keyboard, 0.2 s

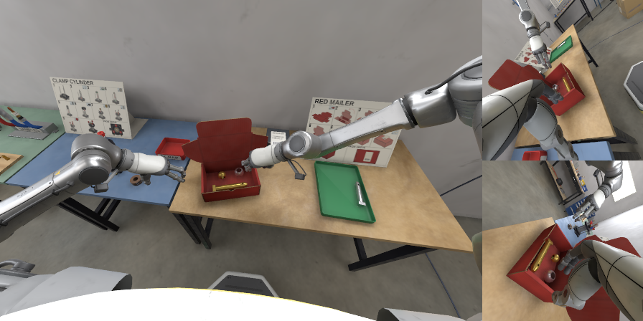R 64 536 414, -5 90 42, -100 -3 -6, 44, tips 14 21 134, 25 81 136, 7 81 136, -11 43 71. L -276 519 337, -4 98 17, -97 0 -23, 104, tips 9 10 133, 25 -111 135, 7 -113 135, -11 -43 71. Base. Head 6 50. Camera 671, 0 77 64, 100 0 0

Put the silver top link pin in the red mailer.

R> d46 r1 s9 k3 e2 x1
